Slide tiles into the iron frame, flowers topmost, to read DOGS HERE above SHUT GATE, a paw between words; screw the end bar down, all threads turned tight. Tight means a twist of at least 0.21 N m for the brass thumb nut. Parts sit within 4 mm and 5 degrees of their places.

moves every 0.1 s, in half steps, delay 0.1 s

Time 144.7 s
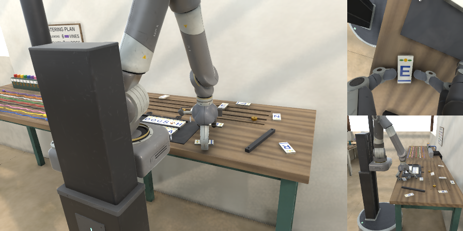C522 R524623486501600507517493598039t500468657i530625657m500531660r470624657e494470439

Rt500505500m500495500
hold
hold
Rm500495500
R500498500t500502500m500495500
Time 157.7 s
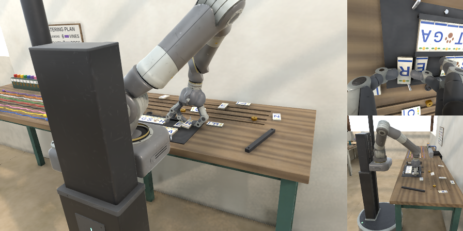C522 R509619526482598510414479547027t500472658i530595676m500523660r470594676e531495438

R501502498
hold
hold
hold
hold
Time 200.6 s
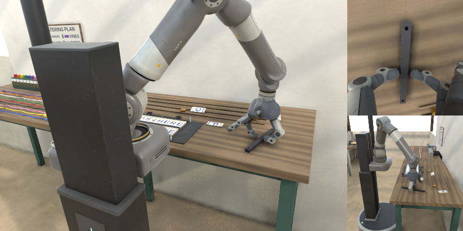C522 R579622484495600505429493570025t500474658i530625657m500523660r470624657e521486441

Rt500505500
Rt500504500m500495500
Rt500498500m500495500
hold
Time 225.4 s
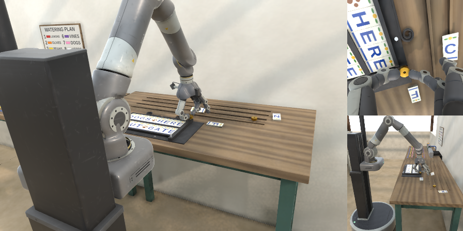C522 R513616540507599508577490563018t500477657i530595676m500518660r470594676e479481466

R500506500500602500500
R500506500498604499500
R500506500498606499500e471514533
R500506500500608500500
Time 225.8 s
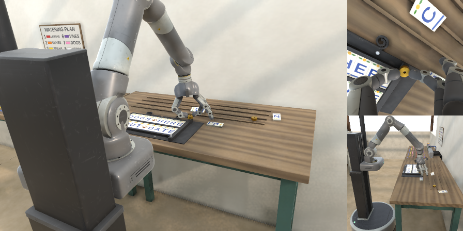C522 R513616539510599501599490490018t500477657i530595676m500518660r470594676e470482473

R500506500500608500500
R500506500498606499500
R500506500498606499500
R500506500500608500500
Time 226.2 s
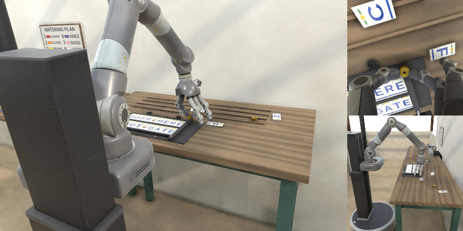C522 R513616539508599493560490421018t500477657i530595676m500518660r470594676e464485479

R500506500500608500500
R500506500498608499500
R500506500497608500500
R500506500499608502500
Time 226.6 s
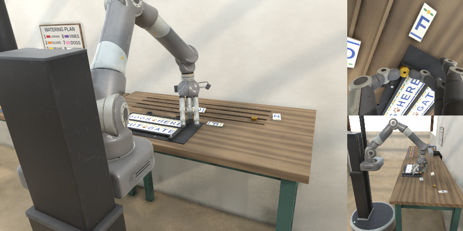C522 R512616539500599490483490402018t500477658i530595676m500518660r470594676e460490485

R500506500500602500500
R500506500498566499500e494510510
hold
R500506500499504502500
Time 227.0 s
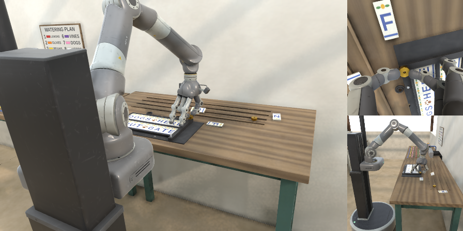C522 R512616539494599491430490429018t500477657i530595676m500518660r470594676e457492488

hold
Rt500515492m500477487
Rt500506497m500490496
Rt500499500m500500501
Rt500498500m500502500
Rt500496500m500503500
Rt500496500m500504500
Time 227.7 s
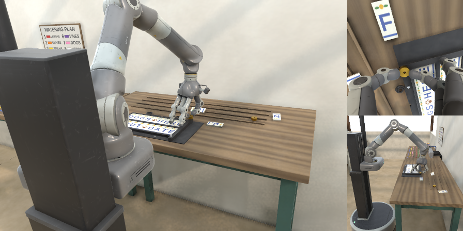C522 R512616539494599491430489429020t500476657i530595676m500519660r470594676e458492488

hold
Rm500502500
R500496500500494500500t500501500i500504498m500502500r500504498
R500496500500456500500i500516492m500501500r500516492
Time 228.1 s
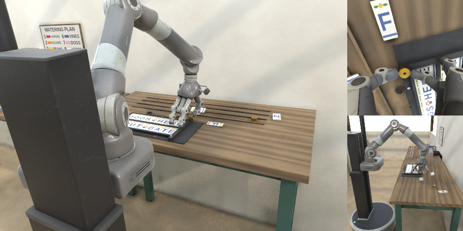C522 R512617539493599491430489429027t500472657i530595676m500523660r470594676e458493488

R501496498500412500500t500502501i500517491r500517491
R501496498500392500500i500519488r500516490
R500498500500388500500i500513491r500514490
R500498500500388500500i500511492r500512491
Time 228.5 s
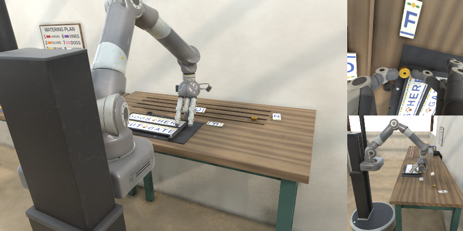C522 R512617539499599489479489403027t500474658i530611668m500524660r470610668e460491486

R501498498500388500500i500507494r500509493
R503498500500388500500r500505496
R500498500500388500500i500503497
R500498500500390500500i500503497
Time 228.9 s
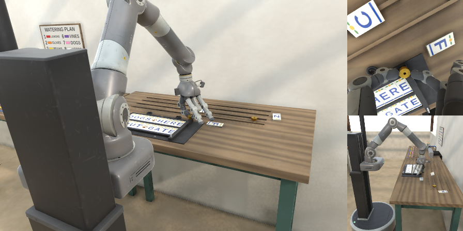C522 R513617539508599492561489422026t500474658i530620661m500524660r470622659e463487481

R500498500499390502500i500503498
R500498500499390502500
R501498498500394500500i500503497
R501496498500398500500i500503497e543490465
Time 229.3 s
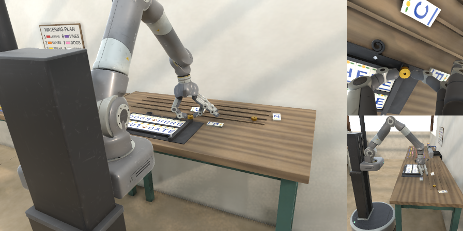C522 R513617540511599500599489496026t500474658i530620661m500524660r470623658e469483474

R500496500502400501500
R502498501502404501500
R500498500500406500500
R500500500500408500500
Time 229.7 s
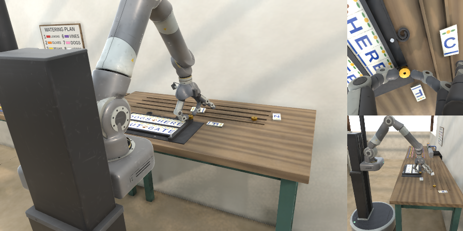C522 R513617540508599508573488567026t500474658i530623658m500524660r470623658e478481467

R500500500500408500500
R500498500500406500500
R500498500502406501500
R500498500499408502500t500501500
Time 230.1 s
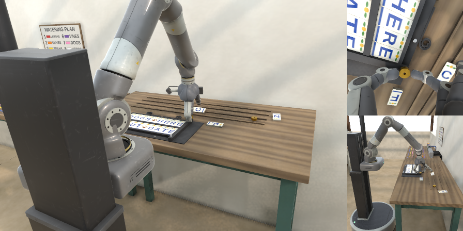C522 R512617540501599512510488599026t500474658i530623658m500524660r470623658e487483462

R502498501499408502500
R500500500502404501500
R500498500502404501500
R500498500500404500500
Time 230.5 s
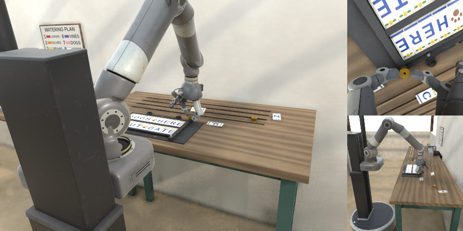C522 R512617540493599509441488580026t500474658i530623658m500524660r470623658e497487458

R499500502500402500500
R499500502500402500500e545536496
R499500502500404500500e553544493
R498500499499400502500e569560487
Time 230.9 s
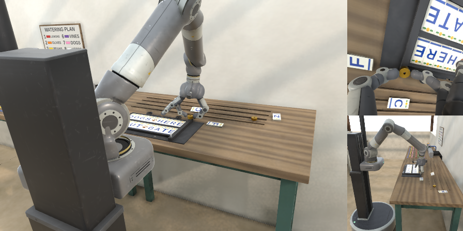C522 R512617540488599502402488517026t500474658i530623658m500524660r470623658e506493457

R498500499499394502500e580580484
R502498501500412500500t500501499e566574488
R499498502500456500500
hold
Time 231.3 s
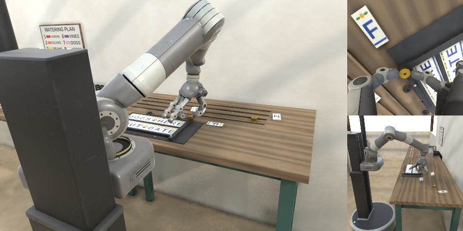C522 R512617539489599494417488446026t500474658i530623658m500524660r470623658e521508454

hold
hold
hold
hold
